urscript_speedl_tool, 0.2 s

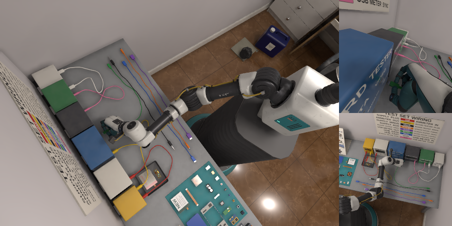R -118 1083 227, -34 91 -25, -61 -1 79, 3, tips 18 34 106, 19 58 108, 6 46 62, -10 43 55, -22 42 51. Base. Camera 1118, 18 94 30, 98 -18 0

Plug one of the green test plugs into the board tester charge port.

speedl(in_tool([0.015, 0.004, 0.003, 0.02, 0.01, 0.06]), a=5)
rq_move(255)
set_thumb([0.000, 0.000, 0.000])
set_index([0.000, 0.000, 0.000])
set_middle([0.000, 0.000, 0.000])
set_ring([0.000, 0.000, 0.000])
set_little([0.000, 0.000, 0.000])
set_base([0.000, 0.000, 0.00])
